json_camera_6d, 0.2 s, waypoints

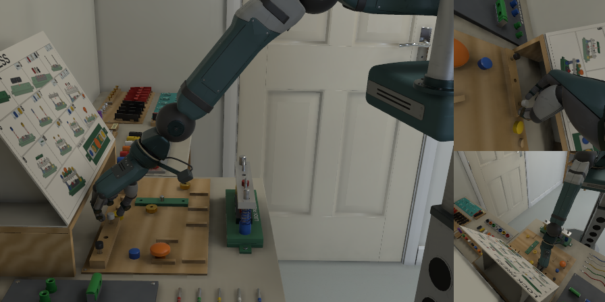R -235 127 1057, -24 73 64, -83 18 -52, 12, tips 15 28 124, 16 66 125, 6 44 74. Base. Camera 558, 3 -93 -37
{"arm": {"position": [-0.235, 0.127, 1.057], "rotation": [0.498, 0.658, -0.565, -0.833, 0.181, -0.523], "gripper": 0.012, "thumb": [0.015, 0.028, 0.124], "index": [0.016, 0.066, 0.125], "middle": [0.006, 0.044, 0.074]}, "base": [0.000, 0.000, 0.000]}

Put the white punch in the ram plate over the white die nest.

{"arm": {"position": [-0.235, 0.127, 1.056], "rotation": [0.497, 0.659, -0.565, -0.834, 0.181, -0.522], "gripper": 0.009, "thumb": [0.015, 0.032, 0.124], "index": [0.016, 0.062, 0.125], "middle": [0.006, 0.044, 0.074]}, "base": [0.000, 0.000, 0.000]}
